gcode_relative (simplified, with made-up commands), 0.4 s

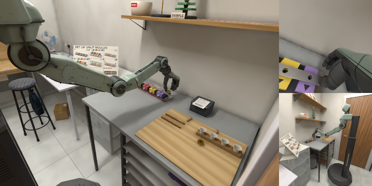R 867 -116 78, 0 0 -100, 95 -30 -1, 38, tips 21 26 148, 31 84 150, 8 84 150, -13 49 80. Base. Camera -36 -655 594, 64 60 -48, 70 -71 3

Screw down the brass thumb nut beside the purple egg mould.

G91 G1 X16.4 Y-18.6 Z-0.5 A0.0 B0.0 C0.0 S28.1
M100 (thumb) -0.6 1.2 0.7
